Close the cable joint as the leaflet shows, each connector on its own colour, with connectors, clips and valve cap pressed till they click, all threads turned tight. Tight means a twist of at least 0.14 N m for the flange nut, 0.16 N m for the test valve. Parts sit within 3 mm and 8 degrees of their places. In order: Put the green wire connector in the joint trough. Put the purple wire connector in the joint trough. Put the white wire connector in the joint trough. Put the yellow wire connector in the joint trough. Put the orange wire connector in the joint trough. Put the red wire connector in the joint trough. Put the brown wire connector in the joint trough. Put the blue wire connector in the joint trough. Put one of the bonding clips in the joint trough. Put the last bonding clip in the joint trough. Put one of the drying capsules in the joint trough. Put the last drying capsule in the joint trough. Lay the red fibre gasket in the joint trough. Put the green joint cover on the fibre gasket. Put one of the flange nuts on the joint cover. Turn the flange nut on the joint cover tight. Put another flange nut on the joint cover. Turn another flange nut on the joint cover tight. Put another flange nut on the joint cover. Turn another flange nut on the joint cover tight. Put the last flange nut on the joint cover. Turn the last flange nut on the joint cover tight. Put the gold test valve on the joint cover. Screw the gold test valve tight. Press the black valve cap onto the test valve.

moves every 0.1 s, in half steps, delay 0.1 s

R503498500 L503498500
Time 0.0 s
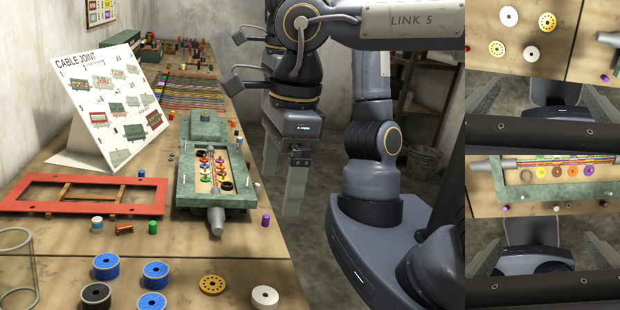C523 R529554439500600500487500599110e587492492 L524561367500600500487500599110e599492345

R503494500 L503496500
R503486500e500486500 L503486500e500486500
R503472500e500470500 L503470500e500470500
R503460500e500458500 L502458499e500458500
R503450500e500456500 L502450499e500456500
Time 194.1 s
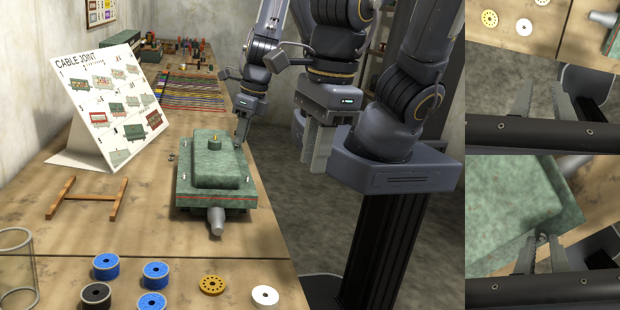C523 R516584475486599499528505596018e538468527 L538554376499600500478500598026e595460416

R503500503517384501500
R501500502517386501500
R501498502516386500500e465522524
R501498502516384500500
R501500502515386503500
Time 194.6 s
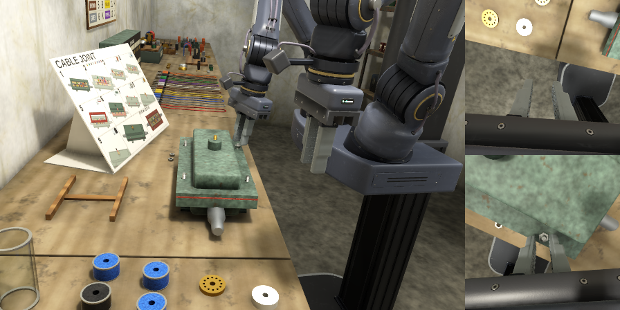C523 R516584475487599499430491571018e530472533 L538554376499600500478500598026e596460416

R501500502515386503500
R503500503517386501500
R503500503516386500500e470524520
R503498503514386501500
R500498503515384503500
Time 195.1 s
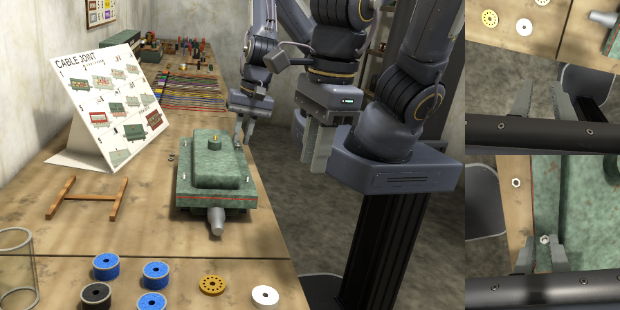C523 R516584475487599499404487474018e524478538 L538554376499600500478500598026e596460416

R501500502517382501500
R501500502517386501500e475526514
R501498502515386503500
R501498504514386501500
R503500503517382501500
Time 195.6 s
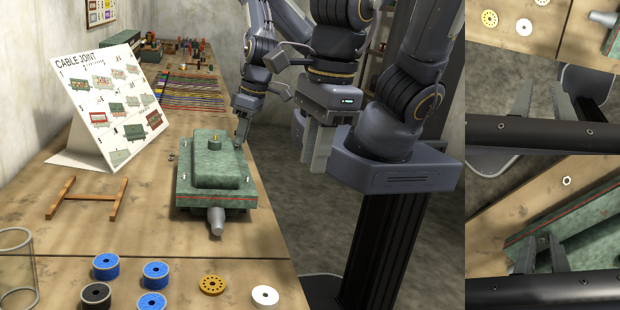C523 R516584475486599499476496403018e518484541 L538554376499600500478500598026e595460416

R503500503517384501500e481526511
R501498502515382503500
R501498502514386501500
R501500502517384501500
R498500504517386501500e478536514
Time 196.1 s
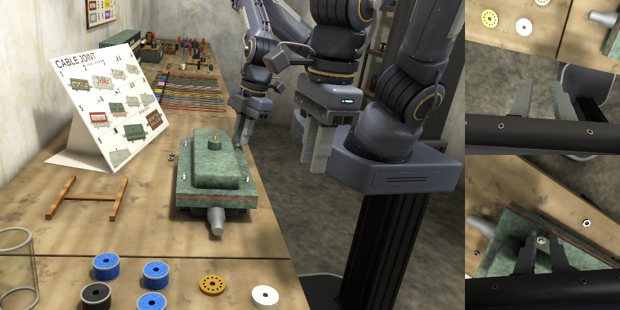C523 R516584475486599499573509432018e513489544 L538554376499600500478500598026e596460416

R498500507514390501500
R497504505511414501500
R499508498508446501500e487520498
R500512497503474500500
R500512500
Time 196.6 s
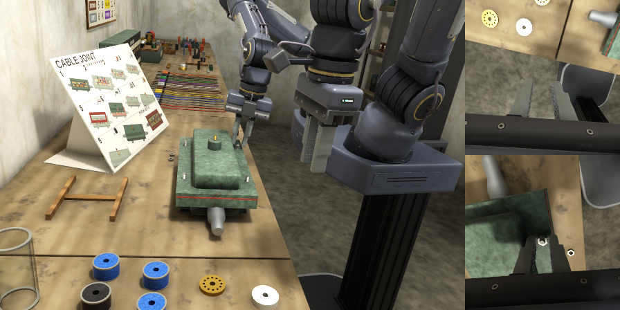C523 R515585475486599499599514500018e509496547 L538554376499600500478500598026e596460416

R501506502500500500500
R501500502500500500492
hold
hold
hold
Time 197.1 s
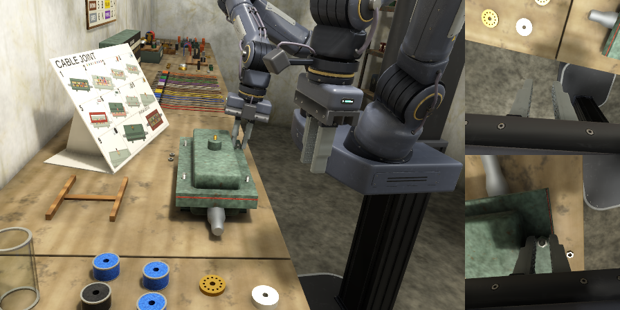C523 R515586475486599499599514502018e508498546 L538554376499600500478500598026e596460416

hold
hold
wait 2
R501498502494546500500
R501498502487594500500
R501498502484612500500e511482491
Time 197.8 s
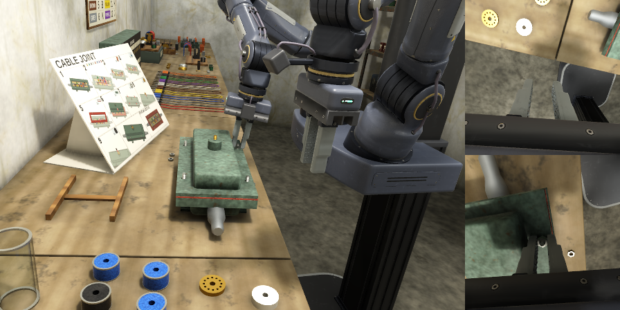C523 R515586475487599499599513490012e509497546 L538554376499600500478500598026e596460416

R501498502484614500500
R501498502483616499500
R501498502483614499500e512482492
R501498502484614500500
R501498502484616500500
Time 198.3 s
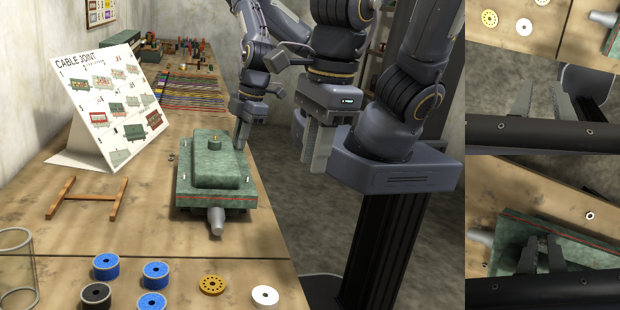C523 R515586475486599499541505409012e512491544 L538554376499600500478500598026e595460416

R501498502483614499500e512482492
R501498502483614499500
R501498502483616499500
R501498502484616500500e516480489
R501498502484614500500
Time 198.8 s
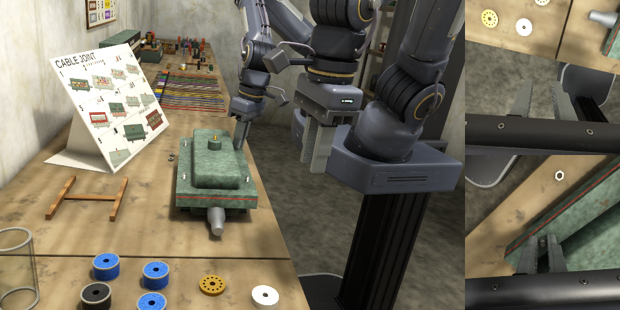C523 R515586475486599499442491419012e516486541 L538554376499600500478500598026e595459416

R501498502483616499500
R501498502483614499500
R501498502483616499500
R501498502484616500500e520482486
R501498502484616500500
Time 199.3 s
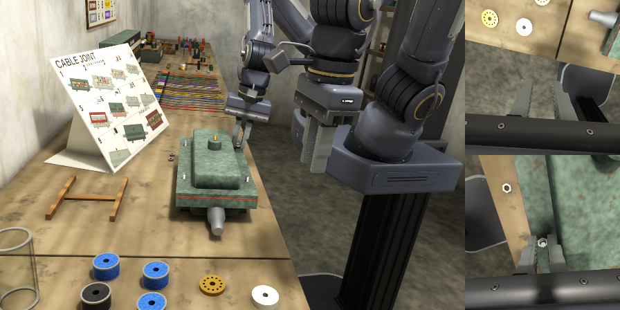C523 R515586475487599499401487511012e521480537 L538554376499600500478500598026e595460416

R501498502483616499500
R501498502483614499500
R501498502484616500500
R501498502484614500500e524482482
R501498502484612500500
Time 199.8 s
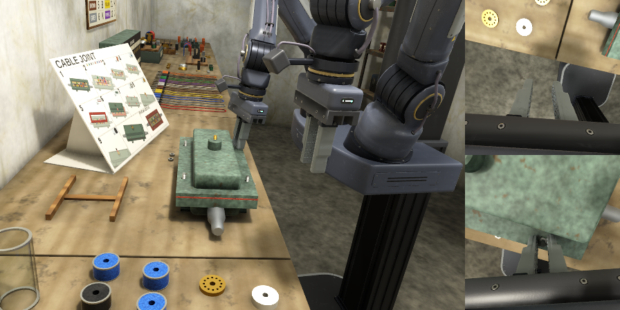C523 R515586475486599499462495592012e528475533 L538554376499600500478500598026e595460416

R501498502483614499500
R501498502483616499500
R501498502482616500500
R501498502483616502500e529486478
R501498502484614500500
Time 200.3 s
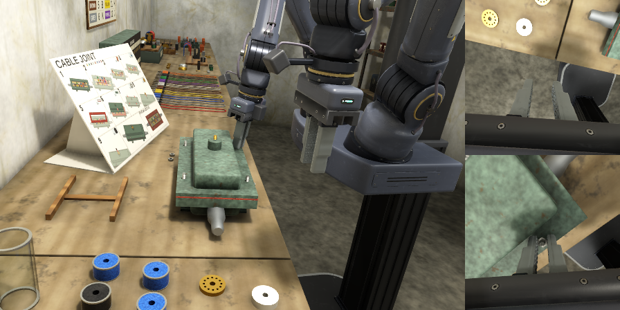C523 R515587475486599499560509579012e536470527 L538554376499600500478500598026e595460416

R501498502483612499500e538486470
R501498502483608499505e559482455
R501498502490568501500
Re527494479
R501498504
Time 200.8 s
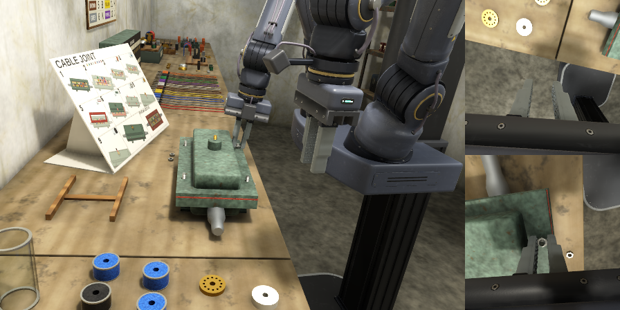C523 R515587475487599499599513499017e546467519 L538554376499600500478500598026e595460416

hold
hold
hold
hold
hold
R503490500503478500500e508496501
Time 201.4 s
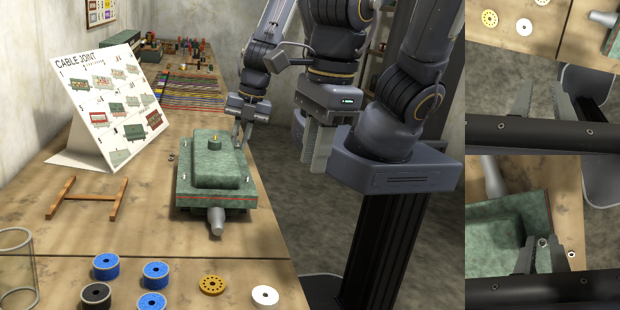C523 R515586475486599499599514498017e547466518 L538554376499600500478500598026e595460416

R503482497506450500500e505494509
R506482500510422502500e490496522
R505490506514404501500
R505496506516394500500
R501498502514392501500
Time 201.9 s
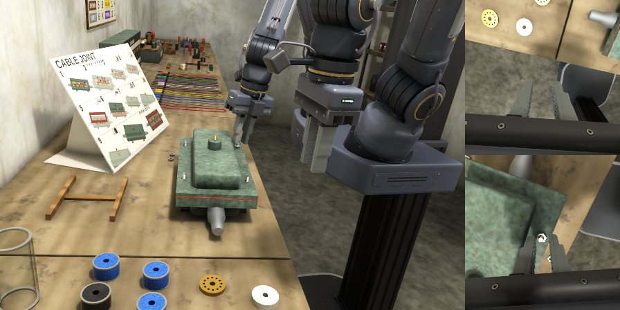C523 R516584475486599499582512556017e546466521 L538554376499600500478500598026e595460416

R501500502514390501500
R503500503515390503500
R501498502515390503500
R501498502516392500500e464516526
R501500502516390500500
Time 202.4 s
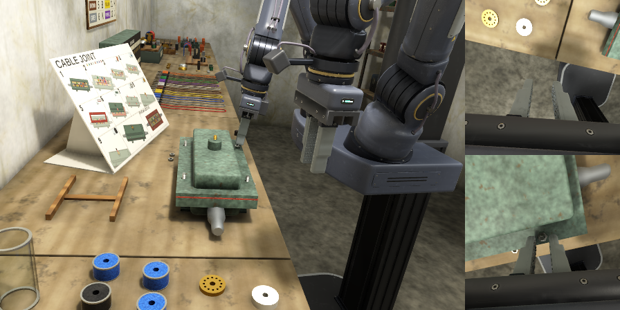C523 R516583475486599499497501600017e539468527 L538554376499600500478500598026e595460416

R500500503514392501500
R503500503514392501500
R503500503514394501500
R500500506515394503500e470520523
R498500507514398501500
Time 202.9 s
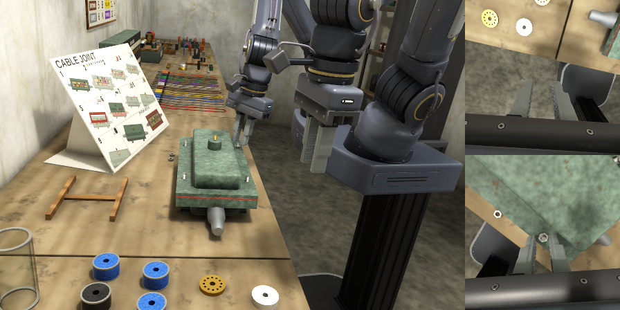C523 R516584475486599499416489552017e530472533 L538554376499600500478500598026e595460416

R497504505511420501500
R498510501507448502500
R502512499503474500500
R502510499
R500506500
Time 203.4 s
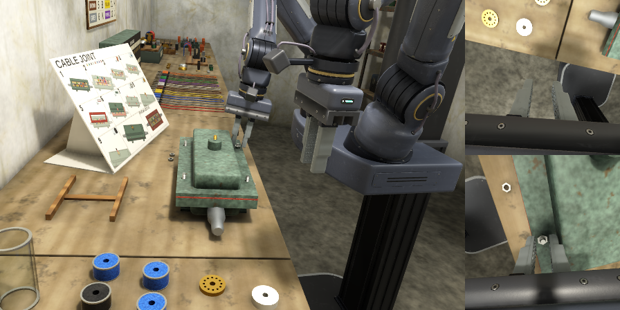C523 R516586475486599499401486501017e525477536 L538554376499600500478500598026e596460416

R501502502500502500492
hold
R503498500
hold
hold
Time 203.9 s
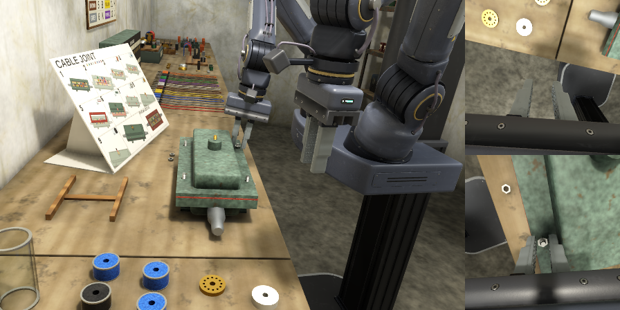C523 R515586475486599499401486502013e525477535 L538554376499600500478500598026e596460416

hold
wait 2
R501500502494542500500
R501500502487586500494
R501500502484606500494
R501500502486604499494
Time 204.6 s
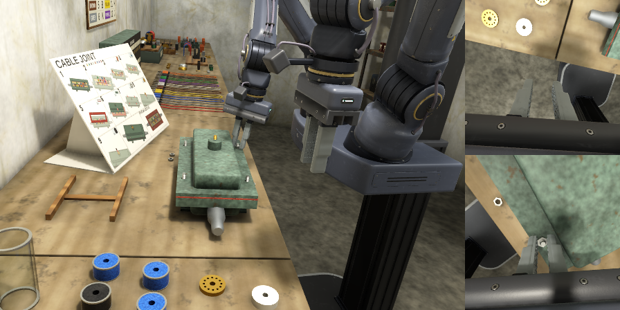C523 R515586475486599499409488540012e527475533 L538554376499600500478500598026e596460416

R501500502486606499500e521486482
R501500502484606500500
R501500502483608499500
R501500502483606499500
R501500502483606499500
